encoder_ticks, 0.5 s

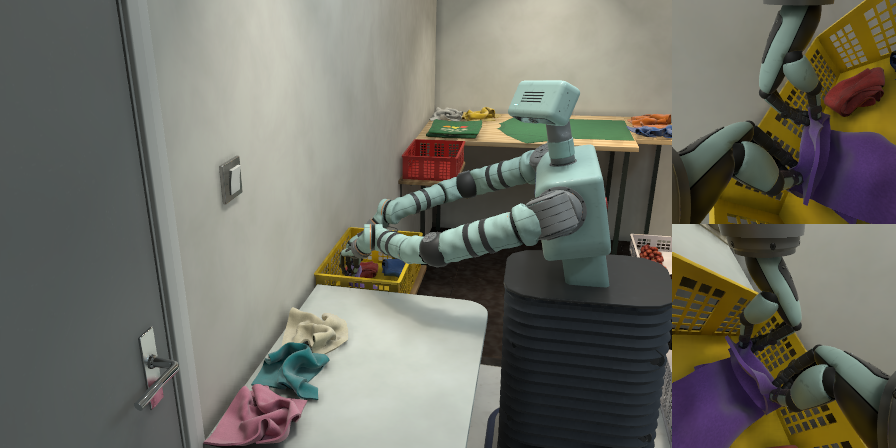R joints 69 39 -60 69 64 -45 34, 682 -119 111, 12 5 -99, 88 45 13, 2, tips 13 34 104, 18 48 106, 3 50 104. L joints 76 12 -58 45 54 -46 39, 686 -47 103, 11 -7 -99, -88 46 -13, 1, tips 14 -25 105, 18 -40 105, 3 -38 105. Torso joints 181. Base. Camera 147 1750 997, 29 -89 -36, -96 -29 -3
2828,2487,1364,2828,2776,1534,2440,2,13,34,104,18,48,106,3,50,104,2918,2181,1387,2558,2666,1523,2489,1,14,-25,105,18,-40,105,3,-38,105,181,0,0,2048

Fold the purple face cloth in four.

2840,2489,1342,2848,2847,1425,2472,0,15,54,95,17,33,99,4,44,102,2926,2165,1395,2555,2742,1405,2496,0,15,-48,97,15,-25,97,4,-31,101,181,0,0,2048
